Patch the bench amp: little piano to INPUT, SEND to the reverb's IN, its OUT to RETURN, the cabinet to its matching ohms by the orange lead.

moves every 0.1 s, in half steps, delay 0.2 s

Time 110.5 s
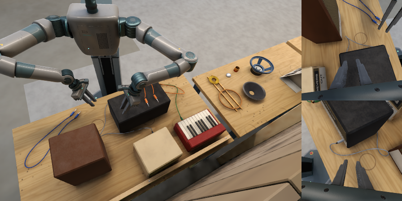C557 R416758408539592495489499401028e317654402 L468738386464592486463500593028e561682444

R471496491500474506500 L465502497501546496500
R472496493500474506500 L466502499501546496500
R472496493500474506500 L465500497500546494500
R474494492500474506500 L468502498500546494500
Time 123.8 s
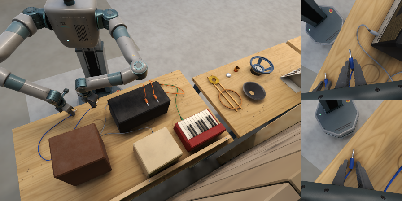C557 R373790404507599512587500450028e297678411 L414771411504600508590500457013e491694435

R499498503500500500472
hold
hold
R501498502
R501492502
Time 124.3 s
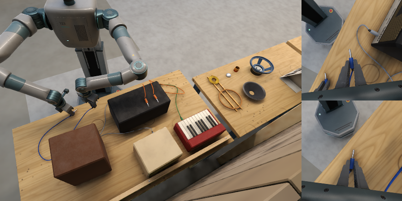C557 R373790404507599512587500450012e297678411 L414771411504600508590500457013e491694435

R501478502
R499466503
R499456503
R499460503
R501474502
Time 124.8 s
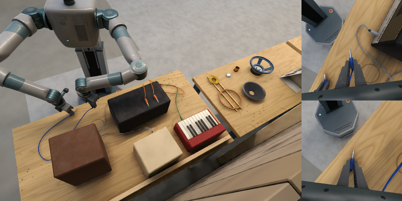C557 R373786404507599512587500450012e296675411 L414771411504600508590500457013e491694435

hold
hold
hold
R494474502 L516474505
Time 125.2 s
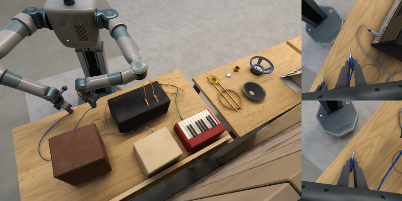C557 R373782404507599512587500450012e296673412 L414771411504600508590500457013e491694435

R487448500e481466506 L535446509500498500500
R478414499499506498500e468444513 L549412515504488499500
R476398498503514497500e460438518 L553394524508478497500
R475394494507524496500 L545392527513466494500
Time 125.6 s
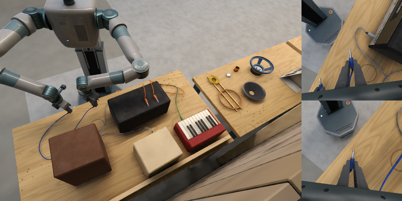C557 R371773403508599512586499449012e293668413 L420761413504599509592500461013e496689437

R476400491511532494500 L533400527517460494500
R478412491512538492500 L519414525519458494500
R480420490511540490500 L510422524518456496500
R482426491511540490500 L506428523518456498500
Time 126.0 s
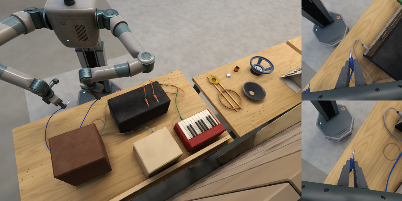C557 R367757402514598515576499435012e283659417 L426746417503598518598500480013e501680439

R485426493511540488500 L504430524519456500500
R485426493511540488500e451476530 L502432525517456500500
R484426491509540489500 L505434526517456500500e515470512
R484424491506540487500 L504434524518456502500e520472516
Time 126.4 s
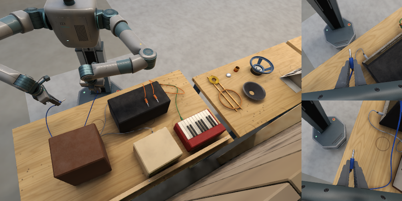C557 R364745400524596517558499419012e273655422 L426734420498596529600500507013e503675441

R484424491506540487500 L504432524518456504500e527472523
R482426491506540485500 L505436521516456505500
R482426491506540485500 L506440519515454506500
R483424493504540486500 L506444513513454506500
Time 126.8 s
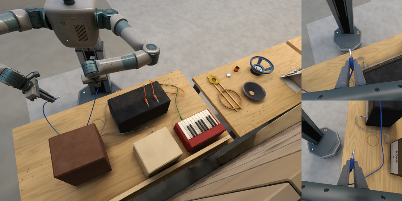C557 R361730398537592512533499406012e264650429 L427721425486592537593500537013e508670445

R485426493504540486500 L508450510511454507500
R485426493504540486500e459476540 L509454508511454507500
R484426491501540485500 L510458505509454508500
R484426491501540485500 L511460502509454508500
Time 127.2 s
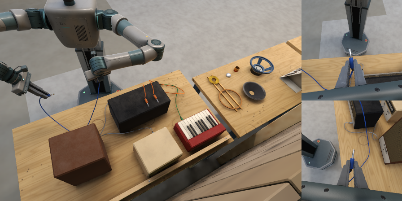C557 R358719396546589505512499401012e255646437 L428713426473589537581500559013e514667451

R485426493499540485500 L513464500506454506500
R492430496500538487500 L513468495504454507500
R501438497498536488500 L514470493504454507500
R509456501499528492500 L514474491503454508500
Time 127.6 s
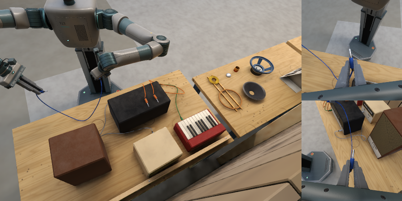C557 R356706394553584493488500401012e248642445 L431707425460586532561500579013e521666459

R511474502498518494500 L516476490502452506500
R513486506499510498500 L516480486501452504500e534488550
R515490506499508498500e510482499 L516482486501452504500e530490549
R515492507499508498500 L518482483501454504500
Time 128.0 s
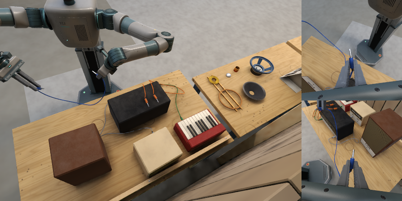C557 R357700394555582485474500403012e247639448 L433703423449584519536500593013e528665467

R518492509499508498500 L517484482501452504500
R520494508500508500500 L518488479499452503500
R520496510500506500500 L517490477499452503500
R522498509500506500500 L517494477499454503500
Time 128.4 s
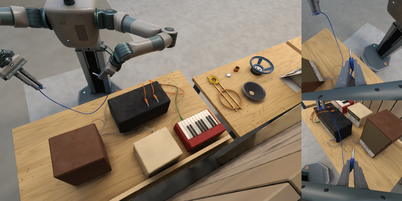C557 R360699395555582482470500405012e249636448 L436700420444583504508500600013e533664476

R520498510500506500500 L519494475501454502500
R520498510500506500500 L519496475500452500500
R520498510500506500500 L518496473500452500500
R522498509 L518496473497452499500
